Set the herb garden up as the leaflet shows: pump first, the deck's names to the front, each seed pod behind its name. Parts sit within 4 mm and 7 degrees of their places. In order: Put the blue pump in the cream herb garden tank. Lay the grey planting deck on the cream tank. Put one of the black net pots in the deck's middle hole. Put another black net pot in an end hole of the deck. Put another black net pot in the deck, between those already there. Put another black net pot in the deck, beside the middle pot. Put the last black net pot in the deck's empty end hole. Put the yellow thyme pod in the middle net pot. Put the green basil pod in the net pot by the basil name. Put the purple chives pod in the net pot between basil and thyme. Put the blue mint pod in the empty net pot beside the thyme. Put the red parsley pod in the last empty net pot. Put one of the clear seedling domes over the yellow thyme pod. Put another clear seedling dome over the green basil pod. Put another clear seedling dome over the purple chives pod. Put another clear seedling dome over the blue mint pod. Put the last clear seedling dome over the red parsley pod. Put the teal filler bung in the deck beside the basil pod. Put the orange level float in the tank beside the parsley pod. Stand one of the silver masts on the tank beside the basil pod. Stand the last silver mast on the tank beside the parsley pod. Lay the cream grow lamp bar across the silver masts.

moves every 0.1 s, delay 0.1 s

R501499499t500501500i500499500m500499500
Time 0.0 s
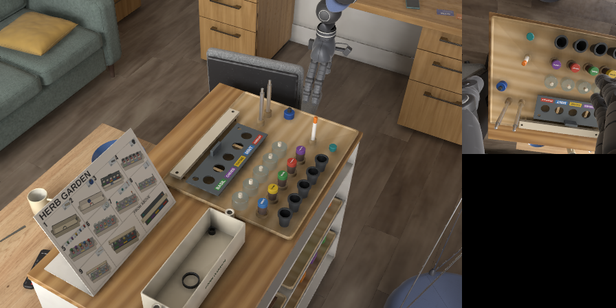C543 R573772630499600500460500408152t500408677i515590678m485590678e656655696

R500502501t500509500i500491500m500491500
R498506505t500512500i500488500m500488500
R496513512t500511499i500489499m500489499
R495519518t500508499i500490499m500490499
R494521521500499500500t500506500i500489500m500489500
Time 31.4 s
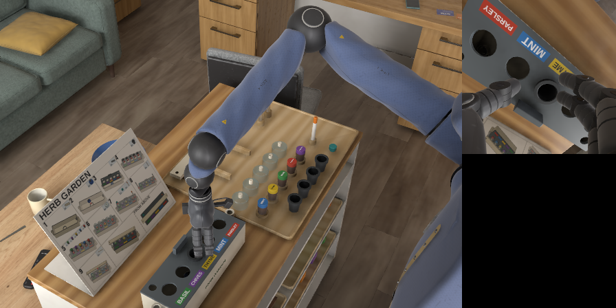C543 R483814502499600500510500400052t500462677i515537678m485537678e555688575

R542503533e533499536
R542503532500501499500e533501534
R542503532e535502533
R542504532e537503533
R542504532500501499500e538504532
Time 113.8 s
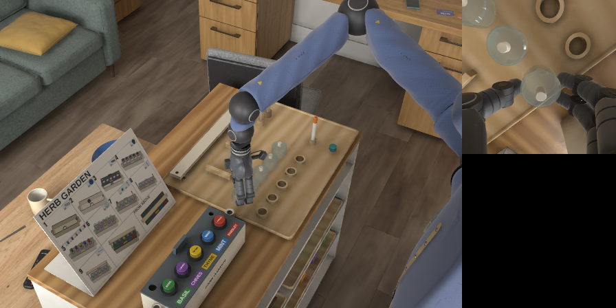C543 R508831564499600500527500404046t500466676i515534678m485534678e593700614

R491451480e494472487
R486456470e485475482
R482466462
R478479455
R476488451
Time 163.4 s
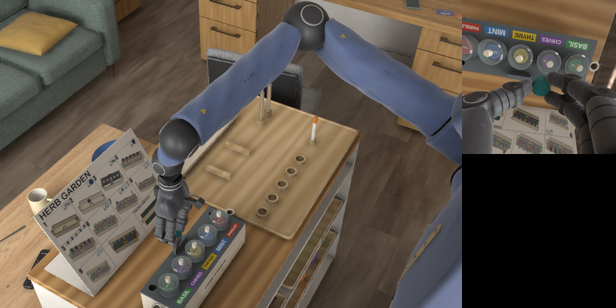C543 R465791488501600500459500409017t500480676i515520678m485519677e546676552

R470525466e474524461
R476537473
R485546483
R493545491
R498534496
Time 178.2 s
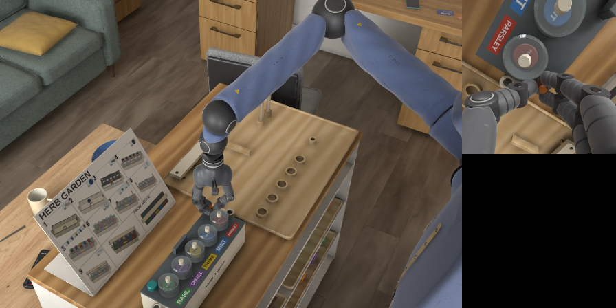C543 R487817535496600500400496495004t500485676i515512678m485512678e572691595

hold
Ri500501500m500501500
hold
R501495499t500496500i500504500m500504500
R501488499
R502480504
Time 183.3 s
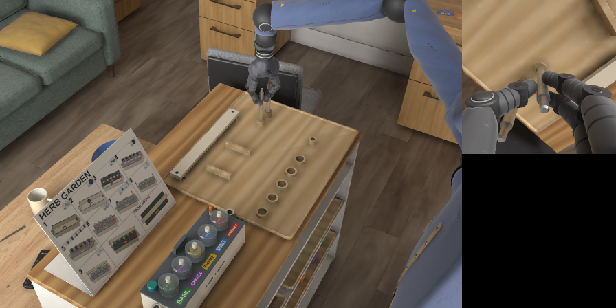C543 R529816668500600500404500473003t500486677i515513679m485512679e627698627

R499471494t500507497i500497498m500498498
R497462487t500505498i500497499e497482494
R491463473i500497499m500497498
R485469459
R482480452t500504499i500496499m500496499
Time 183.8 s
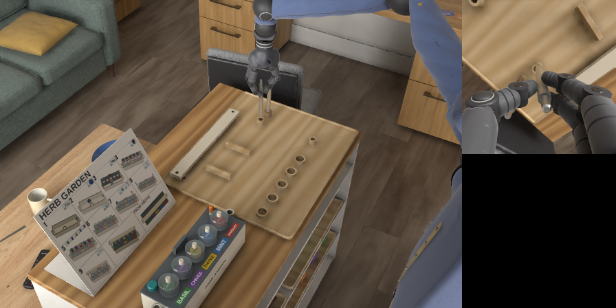C543 R527802663499600500404499473002t500487677i515512678m485512678e629690625

R481486448e488494495
R481490447e487494494
R481490446t500505498e485494494
R481491447e484496494
R481491447e484497494
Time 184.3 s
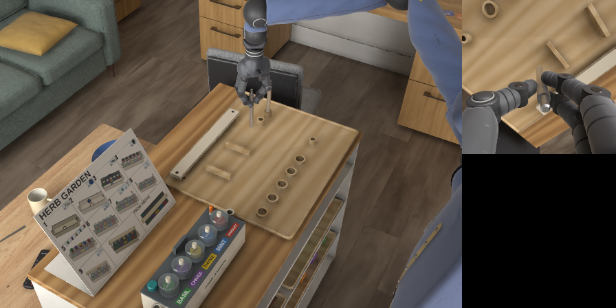C543 R518795636499600500404500473002t500487677i515512678m485511678e625685622

R481492447e481498493
R481491447e480496492
R481491447e479496491
R481491446e478496490
R481492447500500501500e477497489
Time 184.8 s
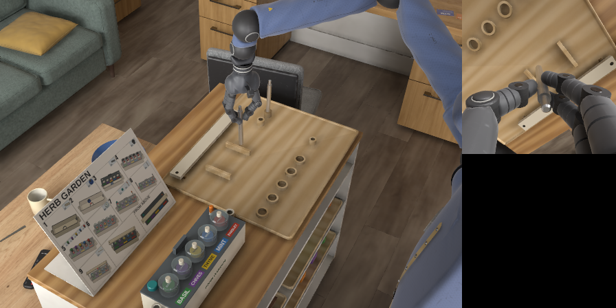C543 R509792612499600500404500473002t500487677i515512678m485511678e615681617

R481491447e475488484
R481491447e474481479
R481490446e472485479
R481491446e472494482
R481492448e473498484
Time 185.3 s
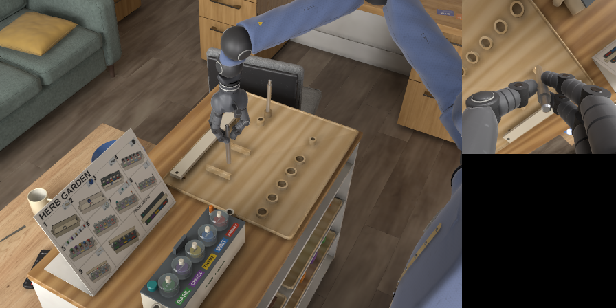C543 R498788581499600501404499473002t500487677i515512678m485511678e602673607

R481492448499500501500e472497482
R481492448e472498481
R481491447e471498479
R481491446e471498477
R481491447e471498476
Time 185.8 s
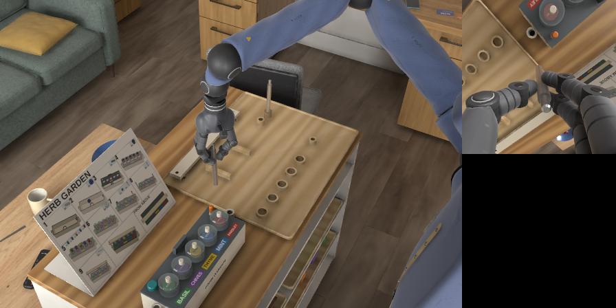C543 R488784553498600500404498473002t500487677i515512678m485511678e587670596

R481491447e471499475
R481491447e471499473
R481492447499500501500e472496470
R481492447e475486463
R481491447i500495498e475485460
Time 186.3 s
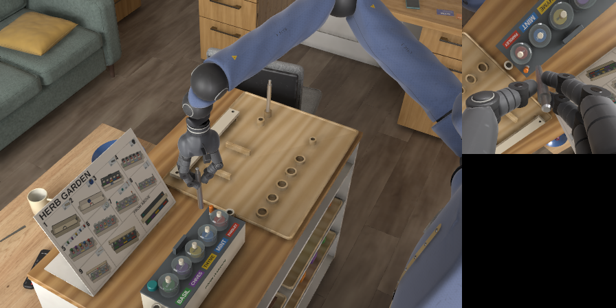C543 R479780528498600500404498473002t500487677i515512678m485511678e571668581

R481491446e474493462
R481492448e474500465
R481492448e475502464
R481492447500500501500e475503463
R481492447e476503461
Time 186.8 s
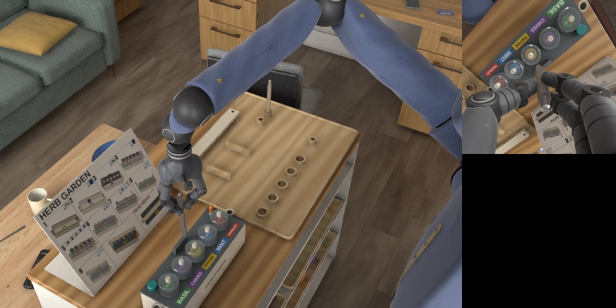C543 R468776497498600499404498473002t500487677i515512678m485511678e558663559

R482492446e477503459
R482495446e477505458
R481501447e477509458
R482512450e477515460
R484524456e477523466
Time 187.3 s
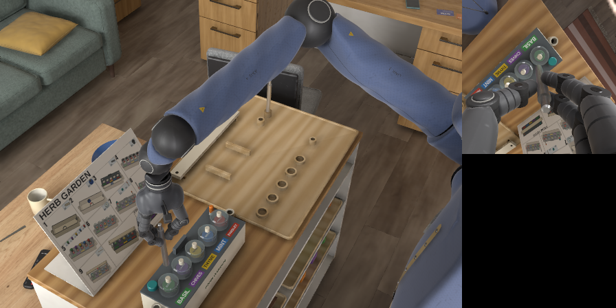C543 R458774469497600499404497473002t500487677i515512678m485511678e546664536

R488534468e479527477
R493538480e484527489
R498532491e489523498
R501521497e494516503
R502509500e498507504
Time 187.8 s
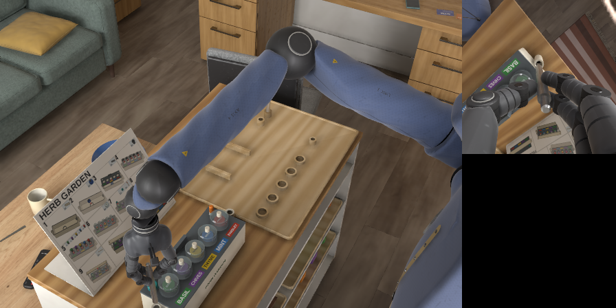C543 R453791454498600499404498473002t500487677i515512678m485511678e537676524

R502502500500500501500
hold
hold
hold
hold
R501499500
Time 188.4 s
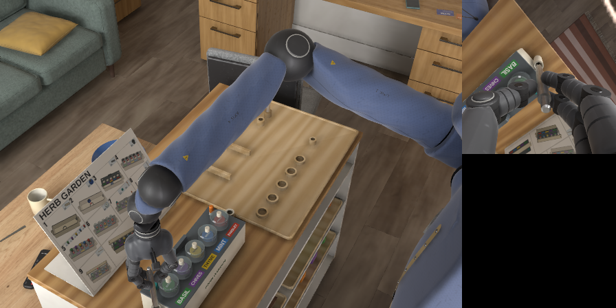C543 R453794454496600499404496473002t500487677i515512678m485511678e536677525

R502499500
hold
R501499500
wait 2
R502501499499500501500
R503504499
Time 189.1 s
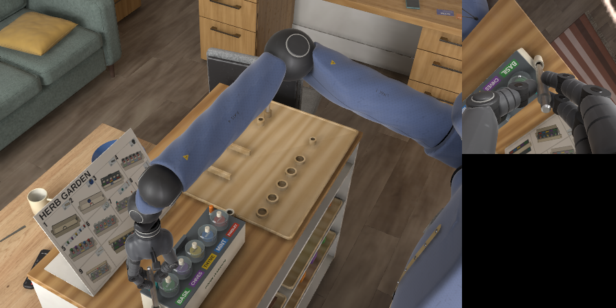C543 R453794455496600499404496473002t500487677i515512678m485511678e536677525

R502506500499500501500
R501507499
R501508499
R501509499
R501512499
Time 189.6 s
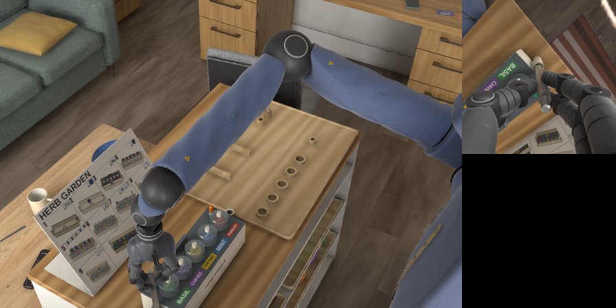C543 R453798454495600498404495473002t500487677i515512678m485511678e536680527

R502517499
R502519500e496512500
R501517500
R500512499
R501508499
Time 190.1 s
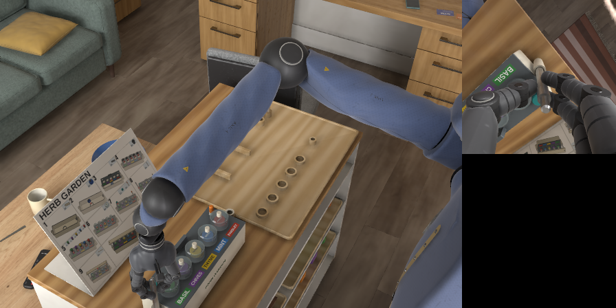C543 R454806454495600498404495473002t500487677i515512678m485511678e534685527

hold
R501500500
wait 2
Rt500503499i500496499m500498500
Rt500501500i500499500m500499500
Rt500499500i500501500m500501500
Rt500498500i500502500m500502500
Rt500497500i500504500m500504500
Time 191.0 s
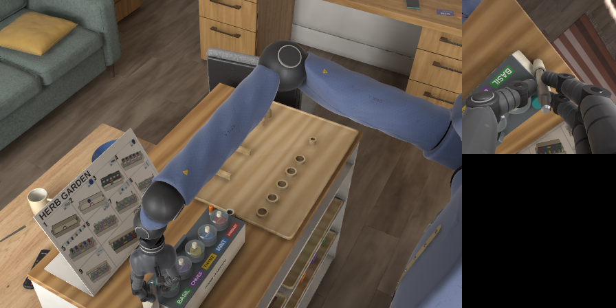C543 R453809455495600498404495473003t500486677i515512678m485512679e534686528

Rt500496500i500505500m500505500
Rt500493500i500508500m500509500
Ri500505500m500506500
hold
hold
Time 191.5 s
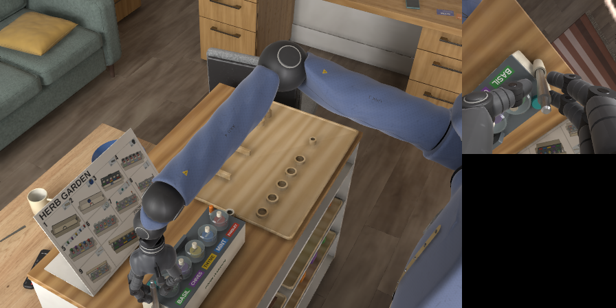C543 R453809454495600498404495473019t500479677i515520678m485521679e533686528

R501498499t500498500i500502500m500502500
R501492499
R501482499
R501467500
R502457501e509476499
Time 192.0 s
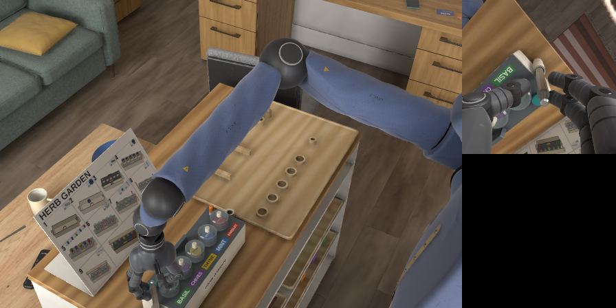C543 R453806454495600498404495473023t500477677i515522678m485522679e534684528

R504458508e512475504
R508468518e513480514
R514480534e516487529
R519489547e519491541
R521497553e521496546
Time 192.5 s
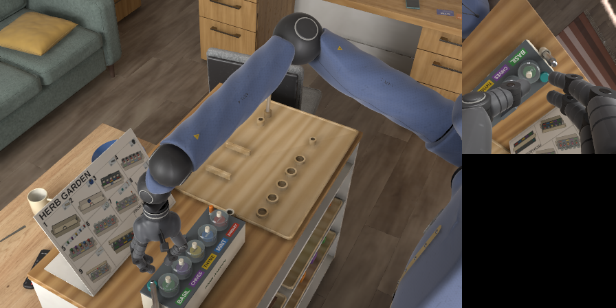C543 R457788463495600498404494473023t500476677i515522678m485523679e541672535

R522499554e521497545
R522500554e523498543
R522500553e524498541
R522501552e524500539
R521501553501500498500e525500537
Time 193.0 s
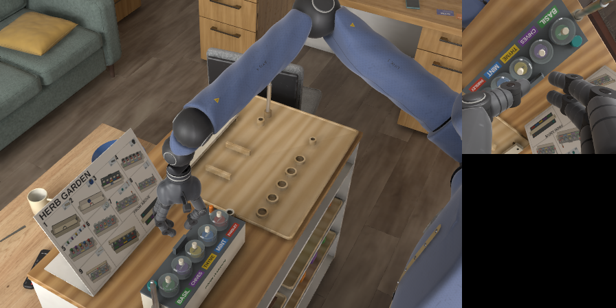C543 R467788492495600498404494473023t500476677i515522678m485523679e554670560

R521501553e526501535
R521501552e527500534
R522501552e528500533
R521501553e529501532
R521501553e529502530
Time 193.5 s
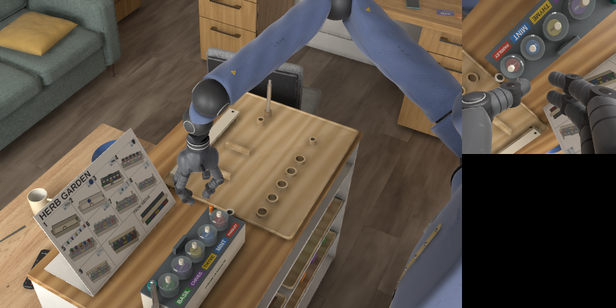C543 R479789524496600498404495473023t500476677i515522678m485523679e569669580

R521500552e530502528
R522500553501500499500e530503527
R522500553e529504525
R521501552e529503523
R521501552e529504522
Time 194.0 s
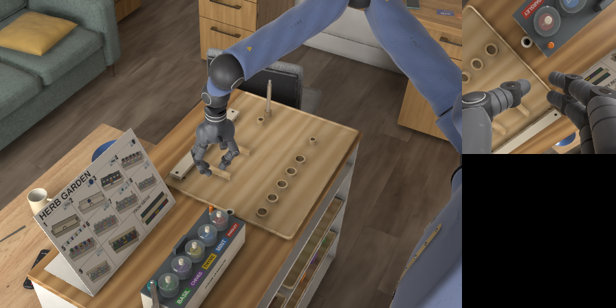C543 R490790553496600498404496473023t500476677i515522678m485523679e587669595

R521501553501500499500e528504520
R521500553e528504519
R521500551e526505517
R521500552501500499500e526505516
R521501552e524506515
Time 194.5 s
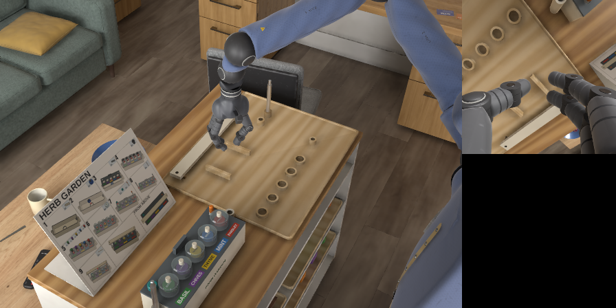C543 R499791579497600499404497473023t500476677i515522678m485523679e603670607

R521501553e524506514
R521500553e523506513
R521500552e520506511
R521500551501500499500e519509511
R521501552e519520516
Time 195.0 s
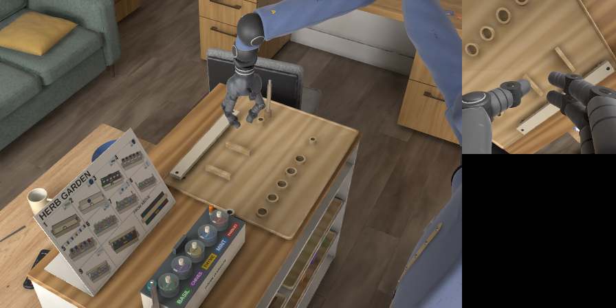C543 R511792611498600499404498473023t500476677i515522678m485523679e617672614

R521501552e518521515
R522501553e515514511
R521500552e510507506
R521499552
R521500551
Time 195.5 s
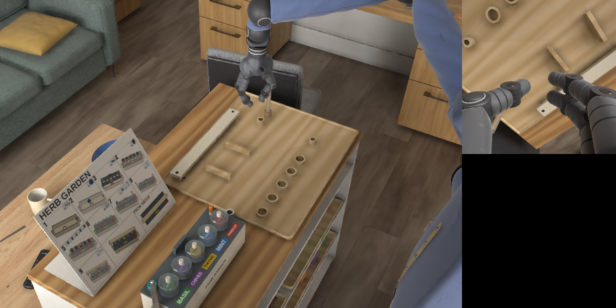C543 R522793640499600499404498473023t500476677i515522678m485523679e627679621

R521500552501500499500
R521501552e498507502
R520501551e496506501
R519502549502500500500e496515505
R518504544e496522508
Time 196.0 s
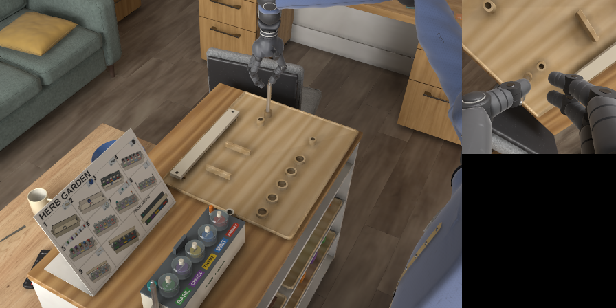C543 R532795669499600499404499473023t500476677i515522678m485523679e631682623

R514507532
R507506518
R503502506
hold
hold
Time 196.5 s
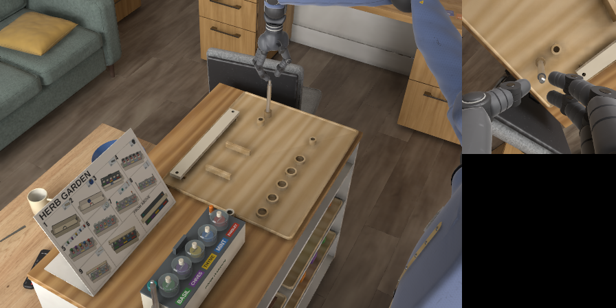C543 R537798682500600500404499473023t500476677i515522678m485523679e630688625

hold
hold
R500499499
R500499498
hold
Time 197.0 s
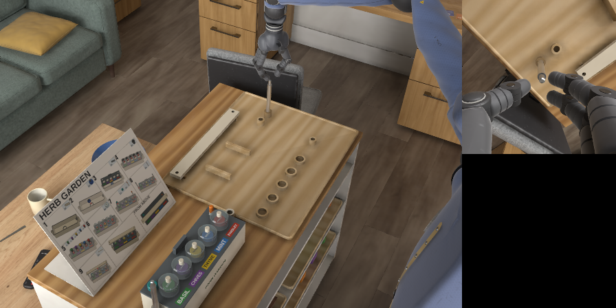C543 R537798682500600500404500473023t500476677i515522678m485523679e630688625

hold
R500498498
R500498498
hold
R500501498
R500506498
R501515498
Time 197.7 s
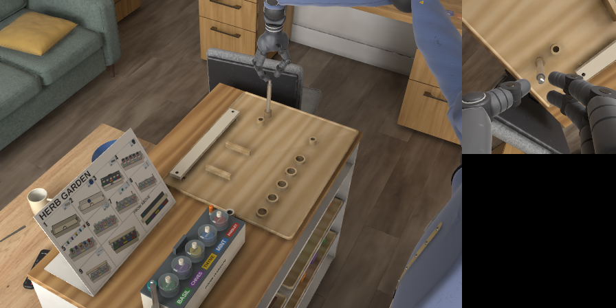C543 R537799681500600500404500473023t500476677i515522678m485523679e630688625

R501523498
R501528498
R500528498e495525506
R500524498t500506500i500495500m500494500e496525506
R501516498e496521505
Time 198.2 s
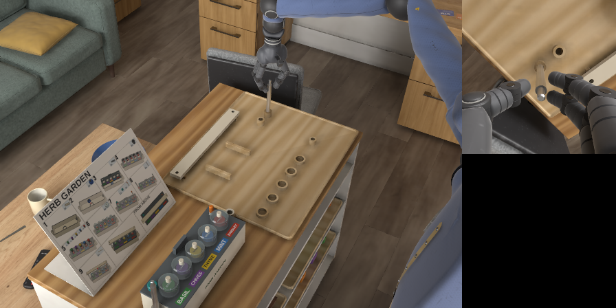C543 R537812681500600500404500473023t500477677i515522678m485522679e630696627

R501508498t500506500i500495500m500494500e496511502
Rt500506500i500494500m500493500e495505500
Rt500506500i500495500m500493500
Rt500506500i500494500m500493500
Rt500501499i500494499m500493499
